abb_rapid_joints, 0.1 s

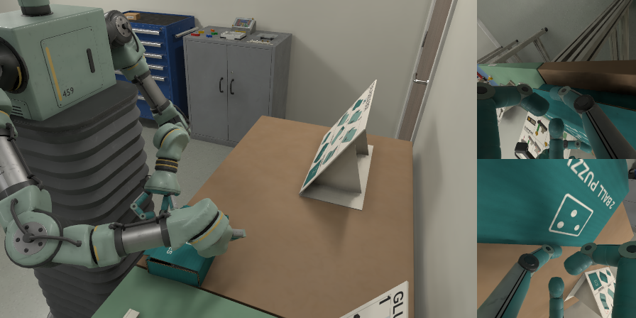R joints 47 26 -48 75 116 -103 -26, 508 -86 58, -18 58 -79, 4 81 58, 10, tips 0 0 147, 17 9 108, -17 10 109. L joints 19 17 -53 120 65 -88 8, 337 -86 44, 13 -66 -74, -8 73 -67, 11, tips 0 -2 146, 16 -9 108, -17 -10 108. Torso joints 490. Base. Camera 787 -655 688, -31 79 -53, 93 36 1
T_ROB_R: MoveAbsJ [47.0,25.9,-48.3,75.5,116.3,-102.7,-25.6], vmax, fine, tool0;
T_ROB_R: g_MoveTo 10.0;
T_ROB_R: Set_thumb [0.0,0.1,147.0];
T_ROB_R: Set_index [16.8,9.4,108.2];
T_ROB_R: Set_middle [-17.0,9.6,108.5];
T_ROB_L: MoveAbsJ [19.3,16.8,-53.2,119.7,65.0,-88.5,8.1], vmax, fine, tool0;
T_ROB_L: g_MoveTo 10.9;
T_ROB_L: Set_thumb [0.0,-2.0,145.7];
T_ROB_L: Set_index [16.2,-9.5,108.5];
T_ROB_L: Set_middle [-16.9,-9.9,108.5];
Set_torso [489.8];
Set_base [0.0,0.0,0.0];

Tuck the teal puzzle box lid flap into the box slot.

T_ROB_R: MoveAbsJ [46.8,25.8,-48.4,75.3,116.0,-102.6,-25.8], vmax, fine, tool0;
T_ROB_R: g_MoveTo 14.9;
T_ROB_R: Set_thumb [0.0,-7.8,150.0];
T_ROB_R: Set_index [16.9,9.4,108.8];
T_ROB_R: Set_middle [-16.9,9.5,108.6];
T_ROB_L: MoveAbsJ [17.0,16.9,-52.6,119.9,60.4,-85.2,5.3], vmax, fine, tool0;
T_ROB_L: g_MoveTo 11.1;
T_ROB_L: Set_thumb [0.0,1.6,147.7];
T_ROB_L: Set_index [15.8,-9.3,108.3];
T_ROB_L: Set_middle [-16.4,-9.5,108.0];
Set_base [-0.2,0.0,0.0];
